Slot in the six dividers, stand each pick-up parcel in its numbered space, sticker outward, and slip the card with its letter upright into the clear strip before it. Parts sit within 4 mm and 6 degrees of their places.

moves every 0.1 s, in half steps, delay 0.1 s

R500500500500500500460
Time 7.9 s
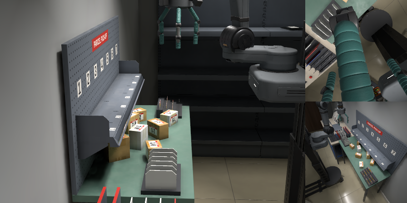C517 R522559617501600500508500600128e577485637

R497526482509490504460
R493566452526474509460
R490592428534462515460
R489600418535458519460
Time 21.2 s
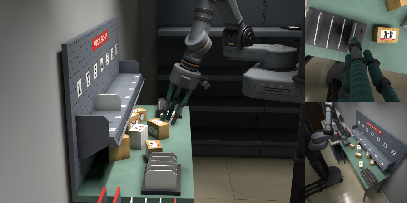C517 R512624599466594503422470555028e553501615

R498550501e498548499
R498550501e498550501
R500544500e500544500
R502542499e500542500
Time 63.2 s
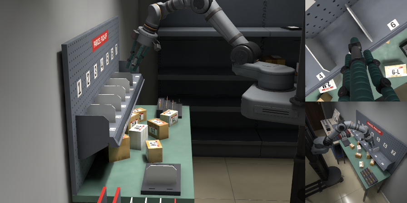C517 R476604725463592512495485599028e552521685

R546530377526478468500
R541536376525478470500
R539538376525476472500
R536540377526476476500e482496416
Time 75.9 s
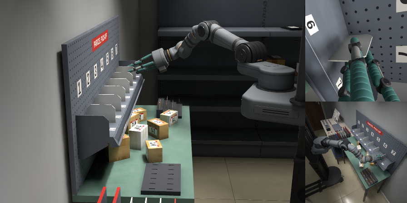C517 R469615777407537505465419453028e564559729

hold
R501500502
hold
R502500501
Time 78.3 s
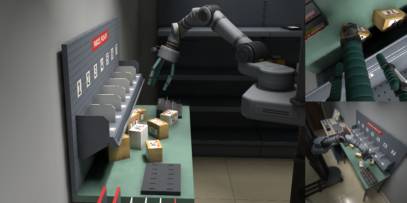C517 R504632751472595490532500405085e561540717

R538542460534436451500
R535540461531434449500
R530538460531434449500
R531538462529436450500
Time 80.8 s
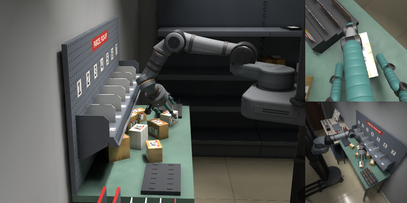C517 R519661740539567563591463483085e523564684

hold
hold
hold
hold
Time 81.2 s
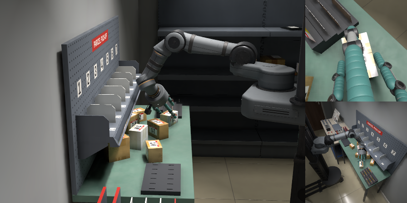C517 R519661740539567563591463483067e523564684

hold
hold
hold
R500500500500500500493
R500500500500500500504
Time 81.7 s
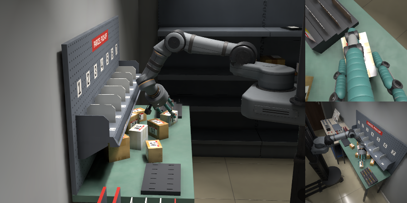C517 R519661740539567563591463483064e523564684

hold
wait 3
R500482500
R499458502498498501500
R487422514497492497500
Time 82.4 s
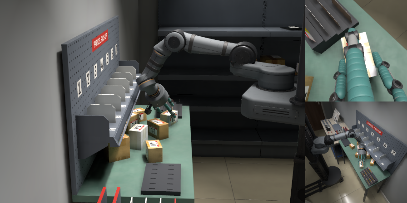C517 R519659741539567563591463484064e524560684

R473396529496486495500
R456386535497484497500
R449386540500484500500
R443388539502484501500
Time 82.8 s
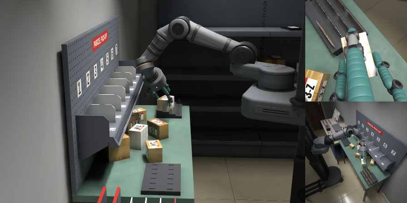C517 R512636747533569564592461495064e530546684

R436390539503484503500
R430396539504484507500
R424404539505480511500
R413432531506476513500
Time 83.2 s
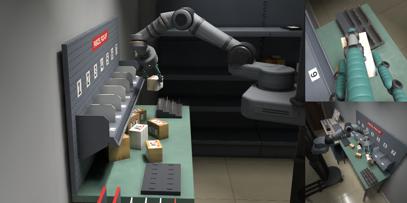C517 R498613755522570568593465506064e532540684

R399458525506474515500
R394484516507474517500
R402502507507474517500
R433506505505482511500
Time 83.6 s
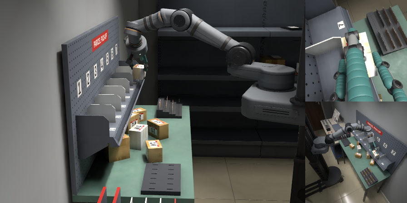C517 R477605760502568573594475522064e528544684

R465506502502492506500
R486506502
R496504499501498502500
hold
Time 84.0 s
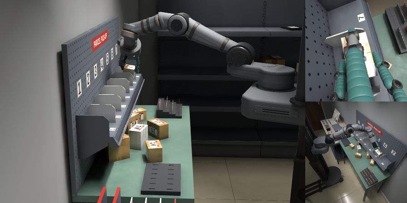C517 R469606761495567574594478527064e527546684

hold
R489506497
R477512494498502501500
R477518492
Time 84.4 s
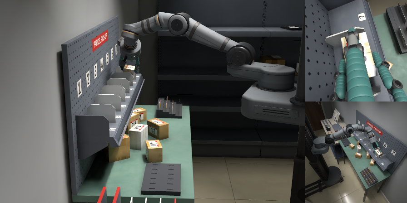C517 R468607760494567574594478527064e525550683

R486518496
R496514499
R501508502501498502500
R500506500
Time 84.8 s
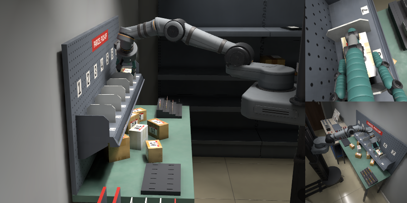C517 R465611759494567574594479527064e524552683

hold
hold
R498500501500500500500
hold
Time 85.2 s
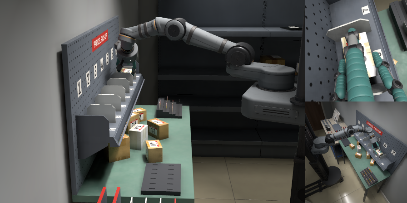C517 R465611759494567574594479527064e524552683

hold
hold
R500502500500500500510
R500502500500500500509
hold
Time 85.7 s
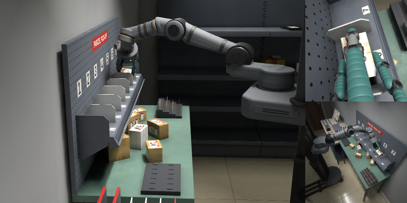C517 R465611759494567574594479527069e524552683

hold
hold
R496504501499500502500
R490510501500500506500
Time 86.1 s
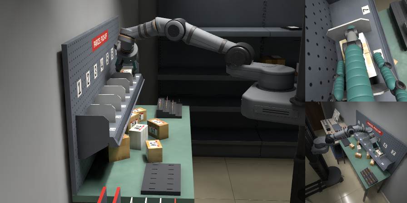C517 R465611759493567574594479527073e524552683

R490510501500502506500
R493504498501500502508
R496500499
hold
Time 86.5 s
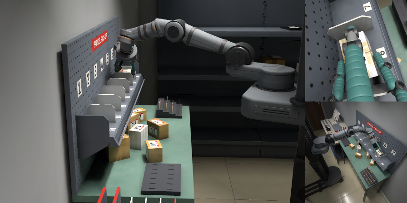C517 R463612759492567574595482527075e523554683

hold
hold
hold
R501478496
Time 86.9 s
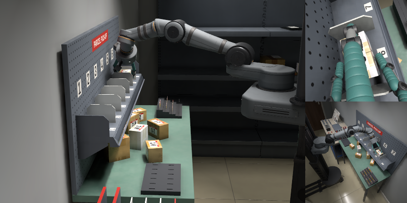C517 R463612759492567574595482527081e523554683

R504460491
R520468490
R537488491
R538498495
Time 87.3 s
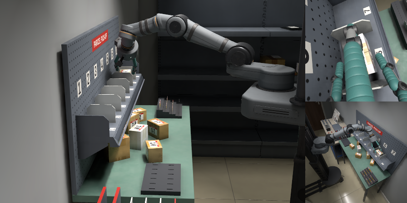C517 R467606757491567574595482527081e527545682

R528504496
R512506497
R501508498
R499506498
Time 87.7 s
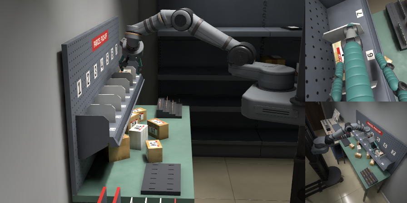C517 R471607757491567574595482527081e530542683

R500504500
hold
hold
R501504502
hold
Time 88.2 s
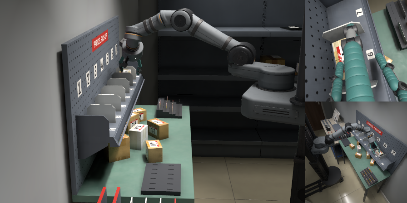C517 R471608757491567574595482527081e530542683

hold
hold
R501506502
hold
R502504501
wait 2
R501504504
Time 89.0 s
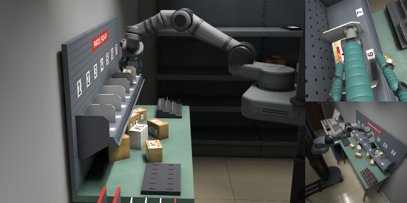C517 R471608757491567574595483527081e530542683

R502504506
R502504508
R504504507
R504502505
R501498504
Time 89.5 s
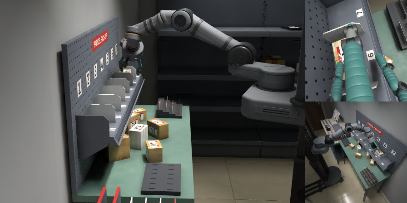C517 R471608758491567574595483527081e530542683

R501490504500502500500
R500484500
R499488498
hold
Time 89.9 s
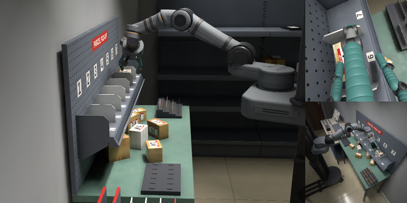C517 R471606758492567574595483526081e530541683

hold
hold
R507480475496490493521
R515462444492478486500
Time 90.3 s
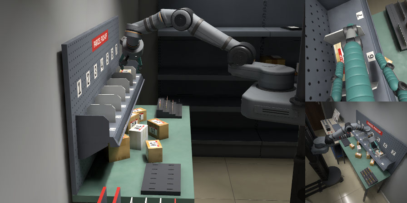C517 R472605757492567574594482527081e532539682

R528466417487460470500
R543490404483446457500
R548516399480438452500
R550534392479436450500
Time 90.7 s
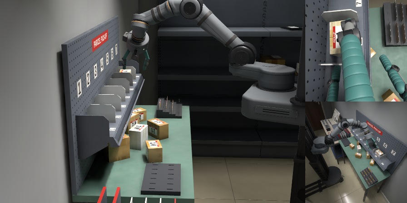C517 R478600739486577563573465559102e543524676

R549542388480434452500
R546546385480434454500
R544548383482434457500
R539552381480432460500
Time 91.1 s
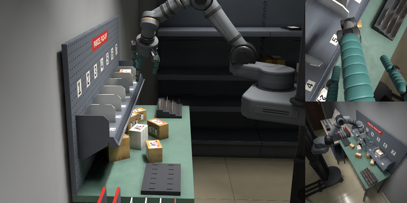C517 R489609715488589545522458588102e549518670

R536552379481430462500
R530550381481430464500
R528552380482428466500
R524556379482428468500
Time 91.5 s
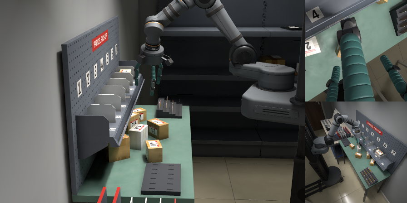C517 R496620689494596528463472589102e548518664

R515558379482428472500
R508558383481428476500
R500562385481428478500
R493564388482430482500
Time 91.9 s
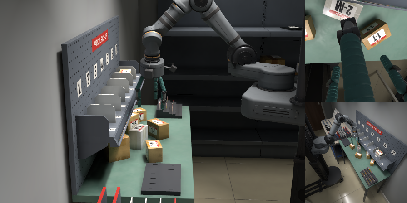C517 R499632663503599514418494557102e540523655

R487566389481428485500
R487566398482430488500
R490562415483436492500
R493552438486446494500
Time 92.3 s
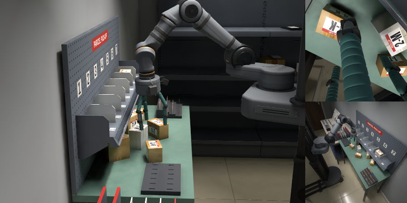C517 R496647640509599505401509507102e529534644

R494536466491466496500
R497520488496488499500
R500508500
R501502502
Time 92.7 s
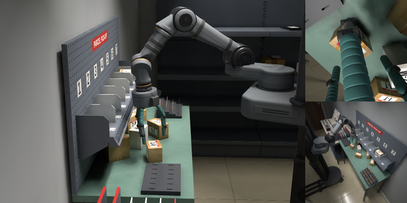C517 R495654634511599502402512485102e526538642

hold
hold
R499516498
R499532498500498500500
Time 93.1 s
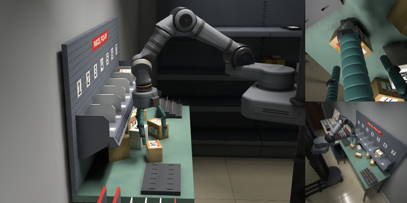C517 R495654634511599501402511485102e526539642

R500542500
R502540501
R504528501
R502514501
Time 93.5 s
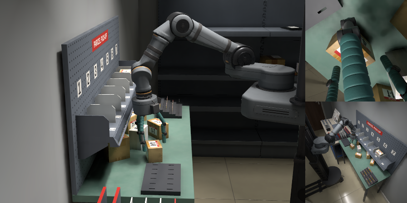C517 R496663634511599501402512484102e523544641

R500504500
hold
R500500500500500500476
hold
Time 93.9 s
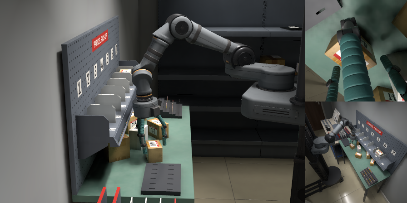C517 R496664634511599501402511484102e523544641

hold
hold
hold
hold
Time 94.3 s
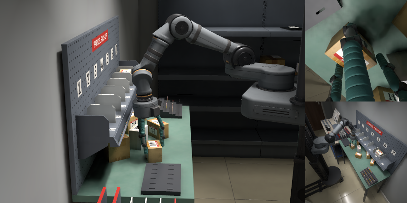C517 R496664634511599501402511484083e523544641

hold
R502502499500500500495
hold
hold
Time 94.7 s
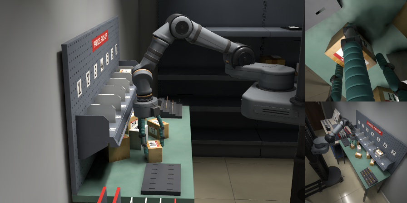C517 R496664634510599501402510484082e523544641

hold
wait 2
R500482500
R501464502500506500500
R501454510502526499500
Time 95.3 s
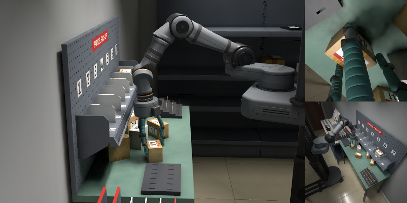C517 R496661634511599501402511485082e525541641

R504452520503548497500
R505444532503566495500
R508438543505578495500
R510436551505584495500
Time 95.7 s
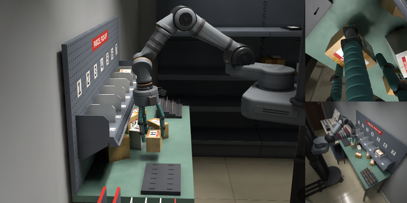C517 R497650639513599499404512526082e529534648

R509436554505584496500
R506436557505586496500e535470548
R503436555505586496500
R498436557505586496500
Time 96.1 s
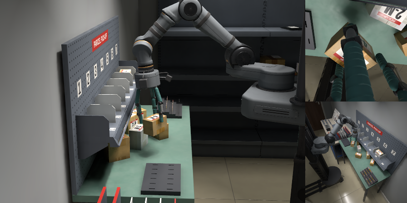C517 R499635651513599495440512579082e536526658

R492438559506586498500
R489440557506586498500
R487440558506584498500
R486440560506584500500
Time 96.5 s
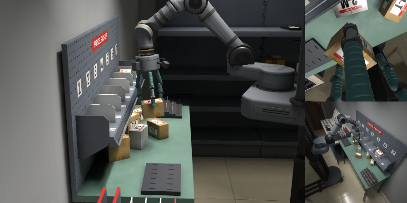C517 R497622663509599491502509600082e542521665

R482442559504586501500
R476446561504586501500
R470454561505584503500
R459464560505586505500
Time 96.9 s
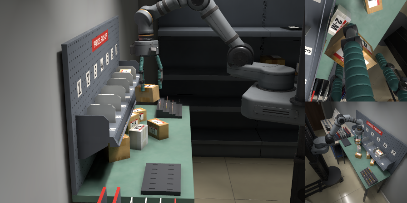C517 R492609677503600490562506578082e545520670

R449476556505586505500
R437490549504584507500
R424502540505580509500
R417516524505566511500
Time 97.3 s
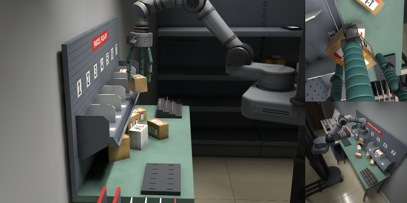C517 R480605688494600495597507524082e538525672

R420526504505548511500
R443520496505528509500
R468512497504512505500
R487504499
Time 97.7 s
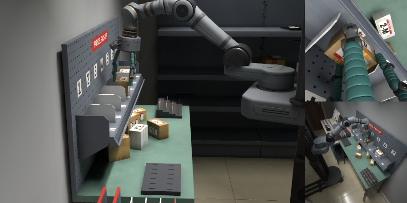C517 R466609690488599501599512493082e530532670

hold
hold
hold
R489506497499500498500
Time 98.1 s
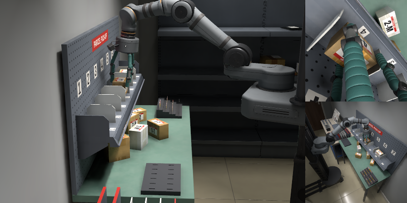C517 R465610690487599501599513493082e530532670

R480510495499500496500
R480516497499500496500
R487516498
R494512500
